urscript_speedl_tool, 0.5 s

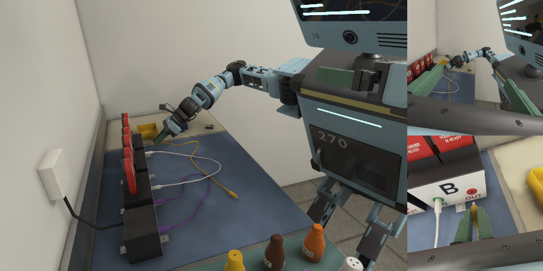R -228 482 941, -73 65 -20, -27 0 96, 11. L 236 90 389, -28 7 96, 96 4 28, 110. Base. Camera 527, -2 44 90, 100 5 0

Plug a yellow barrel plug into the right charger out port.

speedl(in_tool([0.038, 0.002, 0.041, 0.02, -0.05, -0.02]), a=5) # right
rq_move(255) # right
speedl(in_tool([0.000, 0.000, 0.000, 0.00, 0.00, 0.00]), a=5) # left
rq_move(0) # left
set_base([0.000, 0.000, 0.000])
